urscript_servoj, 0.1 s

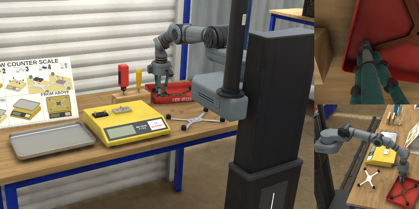R joints -2 6 90 31 -20 69 -69, 722 -32 23, 1 -2 -100, 73 -68 2, 22. Torso joints 869. Base. Camera -964 957 768, 80 -46 -37, -49 -87 3
servoj([-0.0428, 0.1057, 1.5762, 0.5405, -0.3571, 1.1959, -1.1957])
rq_move(211)
set_torso([0.869])
set_base([0.000, 0.000, 0.0000])

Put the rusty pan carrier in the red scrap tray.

servoj([-0.0374, 0.1000, 1.5825, 0.5259, -0.3611, 1.2053, -1.1979])
rq_move(187)
